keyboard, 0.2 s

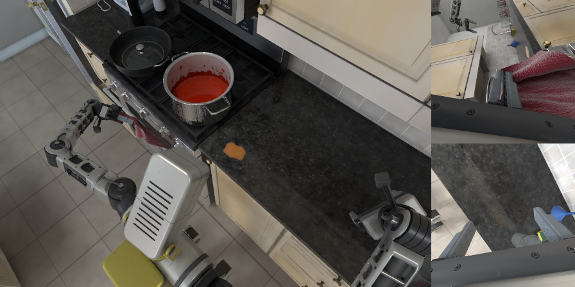R 358 687 210, 18 86 48, 85 -38 36, 99. L -396 954 667, 91 -1 -41, 18 91 38, 2. Camera 1996, -4 86 50, 100 5 0

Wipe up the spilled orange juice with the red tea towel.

R> a5 f12 w3 i1 e1 j2 L> d3 r4 w4 k5 e1 j2 x2
